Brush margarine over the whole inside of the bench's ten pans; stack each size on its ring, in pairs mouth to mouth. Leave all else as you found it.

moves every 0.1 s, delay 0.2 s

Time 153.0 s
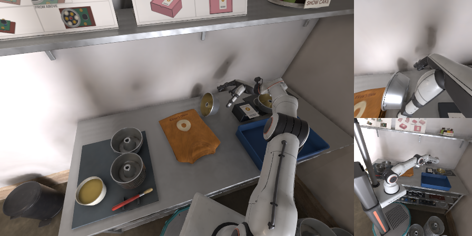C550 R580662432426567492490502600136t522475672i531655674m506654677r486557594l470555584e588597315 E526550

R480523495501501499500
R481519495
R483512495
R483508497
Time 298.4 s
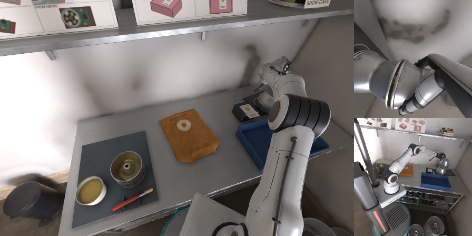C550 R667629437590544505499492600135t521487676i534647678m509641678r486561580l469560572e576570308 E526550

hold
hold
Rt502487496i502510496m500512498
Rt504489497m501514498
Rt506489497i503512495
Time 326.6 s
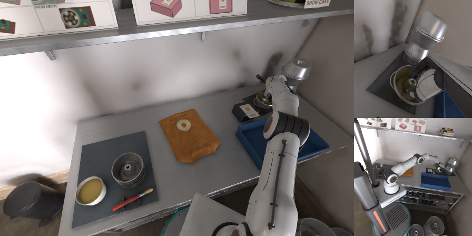C550 R661676438501598521588489546026t521544676i534591677m508592678r485561579l469560572e587595315 E526550

hold
R500506500499500500500
R501513501498500500500
R501515500498500500500
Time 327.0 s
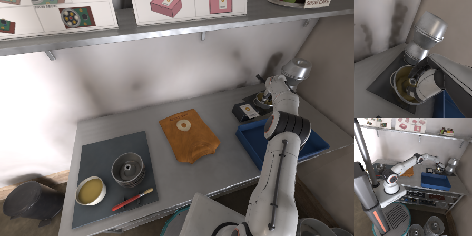C550 R660676438501598521588489546026t521544676i534591677m508592677r485561579l469560572e587595315 E526550

R501509500
R500505499
R499506498
R500506499
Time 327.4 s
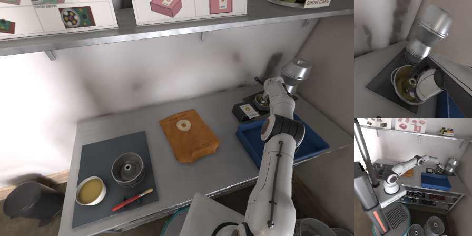C550 R661681439501598518588490546026t521544676i534591677m508592677r485561579l469560572e587601317 E526550

R500505499
hold
hold
Rt501514496i499494498m500492497
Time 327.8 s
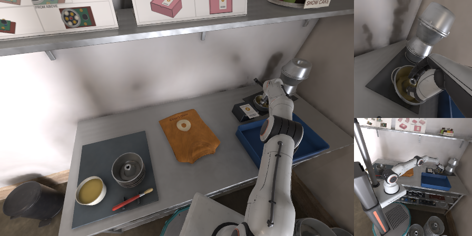C550 R661683439501598519588490546026t521544676i533591677m508592677r485561579l469560572e588602317 E526550

R499504498t500501500i500499500m500499500
Rt500499500i500501500m500501500
Rt500499500i500502500m500501500
Rt500498500i500502500m500502500
Rt500498500i500502500m500502500
Rt500491500i500508500m500507500r500498505l501497503
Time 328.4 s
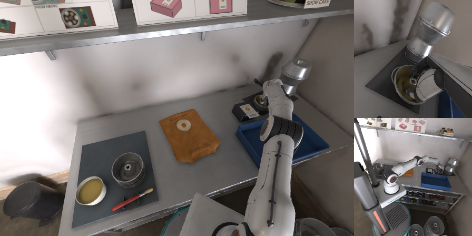C550 R661684439501598518588490546031t521542676i534594677m508595678r485561579l469560572e588602317 E526550

Rt500490500i499509500m501507499l500498504
Rt500494500m501504499r501496506l501497508
Rt500495501i500501501m501503501r500499507l501500505
R500492499i500497501m500503502r500499506l501500503
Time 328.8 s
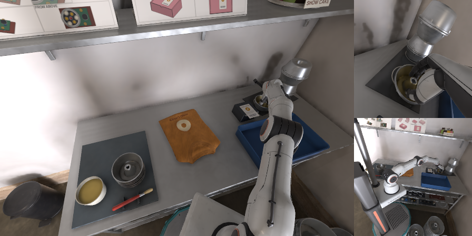C550 R661685439501598518588490546044t521535676i533602677m509599677r486559584l469557576e587602317 E526550

R500478499t500496500m500504501r500501505l500500502
R495467502500499500500r500500503l500500502
R486466507501496499500t501500500m500499500r500500503l500500502
R471474514502491497500t500501500l501500502
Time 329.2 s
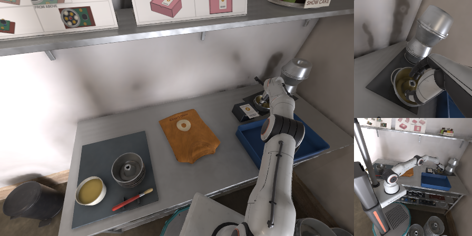C550 R661679439501598518588490546049t521531677i533600678m509602678r486557591l469556581e587601316 E526550

R455484521503487496500
R442490524504484495500t500501500l501499501
R436494522505483495500l501499501
R435494518506482496500
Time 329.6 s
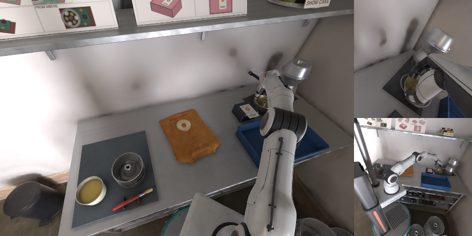C550 R646670447503598522580484558048t521532676i533600678m509601678r486557594l470556583e582591316 E526550

R435496514506482497500l500500501
R434497510506481498500
R432499506505480499500
R442500501504483499500
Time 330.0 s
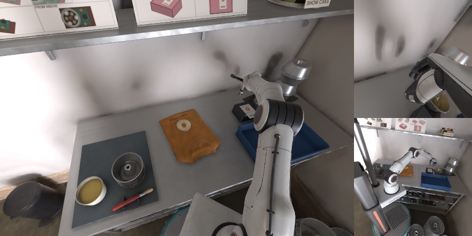C550 R621668455504596529563475574047t521532677i533600678m509601678r486557594l470555584e573581315 E526550

R456501498504487500500
R466502496503491501500
R470503495503492501500
R466504494503490500500
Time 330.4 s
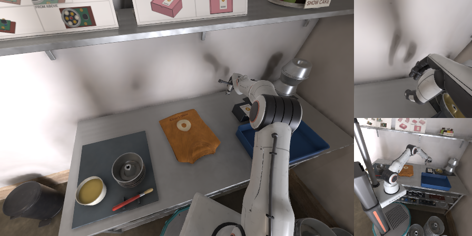C550 R595667458498593536540468586047t521532677i533600678m509601678r486557594l470556585e567575314 E526550

R453505491504485500500
R439506488504481500500
R433508484504479500500
R434508483505478501500
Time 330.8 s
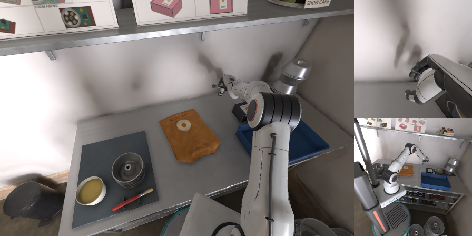C550 R577669457492591540524463590047t521532677i533600678m509601678r486557594l470556585e563572312 E526550

R436508480505478501500
R436508478505477501500
R438505477505477502500
R438504475504476502500
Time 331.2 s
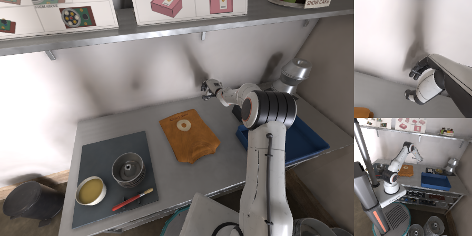C550 R548672450480589542494456590047t521532677i533600678m509601678r486557594l470556585e558569312 E526550

R440503474504476502500
R438502472504476502500
R440501470503477502500
R441499469503476502500
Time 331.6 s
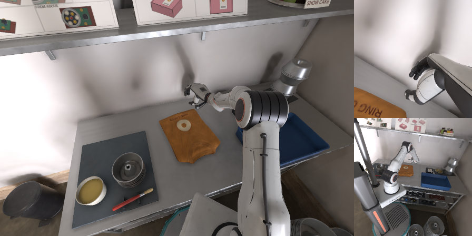C550 R520674440466586539465450579047t521532677i533600678m509601678r486557594l470556585e554569312 E526550

R442497469503476502500
R442496467503476502500
R444495465502477501500
R449494466502479501500
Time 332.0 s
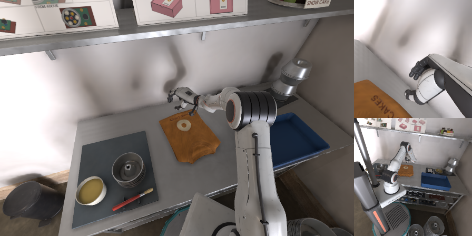C550 R493673426453583529441446560047t521532677i533600678m509601678r486557594l470556585e548571313 E526550

R467495478501486501500
hold
hold
R502499500
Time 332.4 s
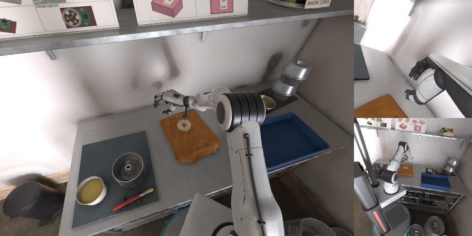C550 R475672415447583519428445542047t521532677i533600678m509601678r486557594l470556585e543572314 E526550

hold
hold
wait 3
R479495483501491500500t500505500i500494500m500494500
R456492466502482499500
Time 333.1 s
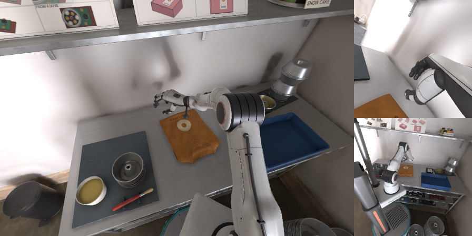C550 R475672415447583518428444542047t521532677i533600678m509601678r486557594l470556585e542572314 E526550

R446491457503478498500i500493500m500494500
R447490455503477498500t500504500i500496500m500495500
R450490453502477498500t500504500
R452490451501478497500t500504500
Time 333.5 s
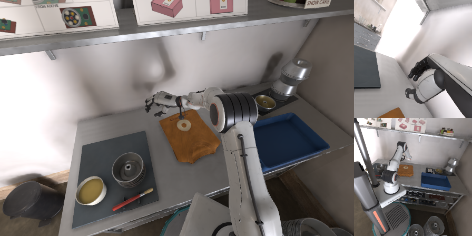C550 R460670403445583509421445525036t521537677i533594679m509595678r486557594l470556585e537572313 E526550

R454489449501478497500t500503499i500497499m500498499r500500499l501500499
R455489446502477496500t500501500i500499500m500500499r499500500l501500500
R458489445502477496500r500500501
R461489443502477495500m500501500r500500501
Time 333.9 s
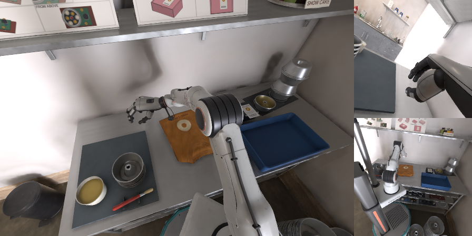C550 R442667385448585496415448499029t522541677i533592678m509591678r486557594l470556585e526572310 E526550

R464490441502478494500
R467491439502477494500
R471492436502477493500
R475494435502477492500
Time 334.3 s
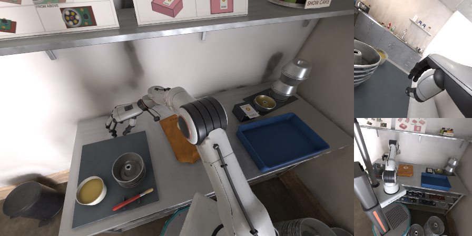C550 R422663358461590482417457465028t522541677i533591678m509591677r486557594l470556585e515570305 E526550

R481495433502476492500
R486498430502475491500
R493501430502474489500
R500504431502474488500
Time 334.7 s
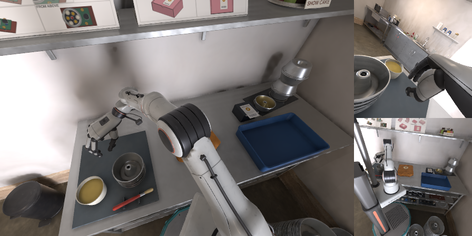C550 R412661330480595475430468436028t522541677i533591678m509591677r486557594l470556585e504569297 E526550

R509507435502473487500
R517509440502473487500
R525512448502473486500
R531514457501474485500
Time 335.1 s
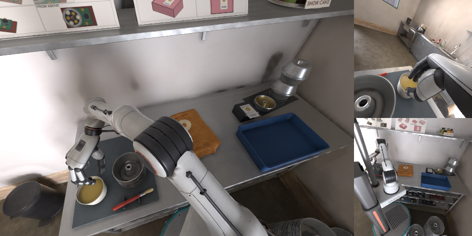C550 R413663301507597477455482412028t522541677i533591678m509591677r486557594l470556585e493569286 E526550

R535516465500474484500
R539517471499474484500
R541516479499475483500
R542515485498476483500
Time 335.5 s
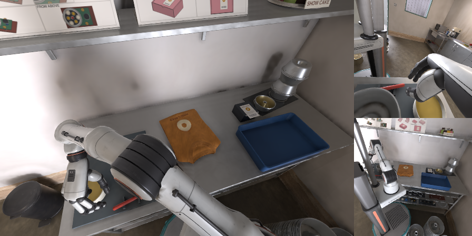C550 R426669283534593488491491401028t522541677i533591678m509591677r486557594l470556585e485571277 E526550

R538512491498478484500
R533509496498480486500
R524506499498485490500
R517504501499490493500
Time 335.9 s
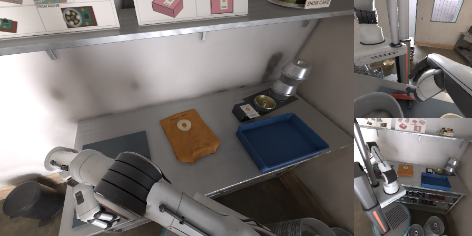C550 R444674277557582504524488404028t522541677i533591678m509591677r486557594l470556585e478576270 E526550

R510501501500495496500
R504500500
hold
hold
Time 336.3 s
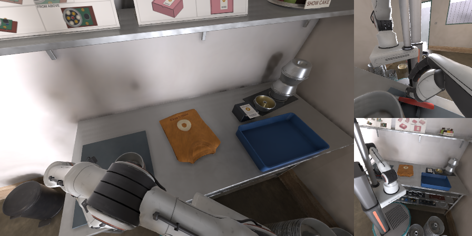C550 R452676277564576513539483409028t522541677i533591678m509591677r486557594l470556585e475579267 E526550

hold
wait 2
R503500501
hold
R502500500
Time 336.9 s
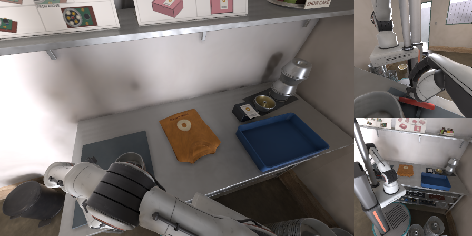C550 R452676277564576513538483409028t522541677i533591678m509591677r486557594l470556585e475579267 E526550

hold
hold
R497504507500502500500
R493509513499503500500
R492514516499504500500
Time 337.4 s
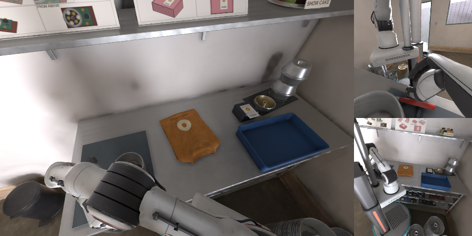C550 R452676277564576513538483409028t522541677i533591678m509591677r486557594l470556585e475579267 E526550

R493515514500503500500
R495515511501502500500
R497514507
R499513504
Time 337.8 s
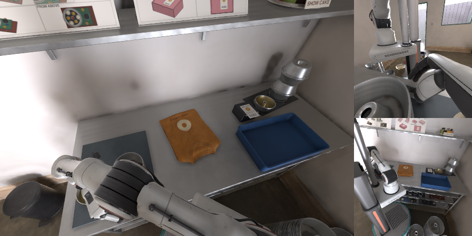C550 R448682283565575509533482407028t522541677i533591678m509591677r486557594l470556585e473587272 E526550

R500512502
R500507501
hold
Rr500500499
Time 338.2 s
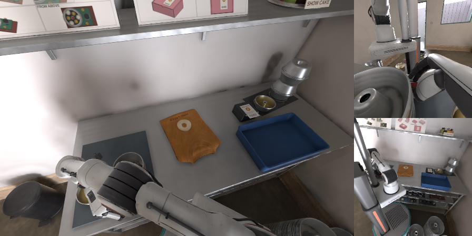C550 R447688285565575509533483407028t522542676i533591678m509591677r486557594l470556585e471593274 E526550

Rt498499500
hold
hold
Rt498503500i500495499m500497500
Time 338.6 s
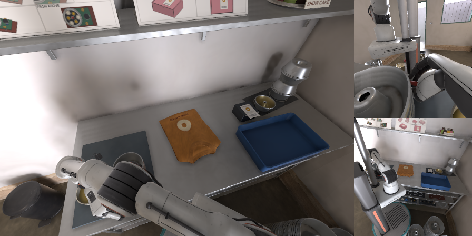C550 R447688285565575509533483407027t523542676i533591678m509591677r486557594l470556585e471594273 E526550

Rt499504500i500494499m500496500
Rt499504500i500494499m500496500
R502500500t499504500i500496500m500496500
Rt499504500i500497500m500496500
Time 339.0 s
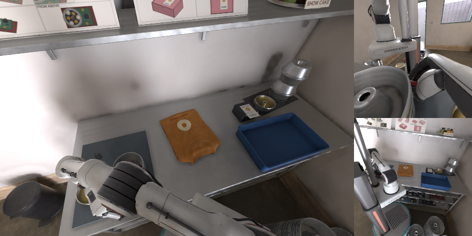C550 R447688285565576509533483407021t522545676i533586678m509588677r486557594l470556585e471594273 E526550

Rt499504500i500497500m500496500
Rt500504500i500496500m500496500
Rt500499500i500501500m500495500
Rt500499500m500495500
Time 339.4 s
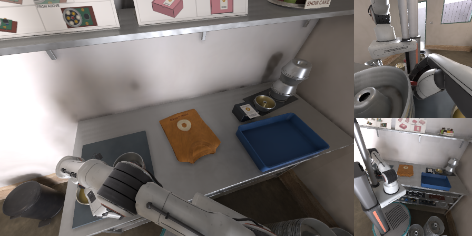C550 R447688285565576509533483407014t521549677i533582678m509585678r486557594l470556585e471594274 E526550

R502500501500500500500m500494500
Rm499493499
Ri500501500m499493499
Rm499492499
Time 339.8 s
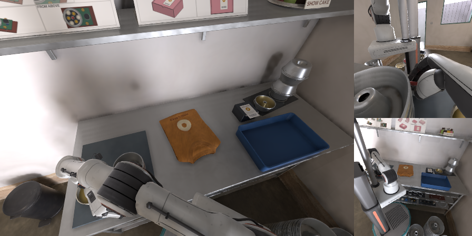C550 R447688285565576508533482407014t521548677i533583678m510582679r486557594l470556585e471594274 E526550

Rm500492498
Rt501509497i500497499m499493496r500500499l500500499
Rt502520494i499492498m499489494r500500496l500500496
Rt502528490i498488496m498485492l501500496
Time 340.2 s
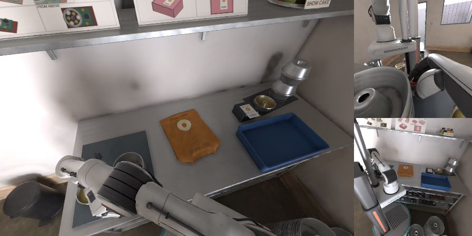C550 R447688285565576508533482407013t521548677i533584678m510580680r486557594l470556585e471594274 E526550

Rt502524491i498488496m498484492r500500496l501501496
R501497501m498483492r500500496l501501496
R501485501i498487496r500501496
R497472499499500503500t502519494i498490497m500487494r500501496l500501497
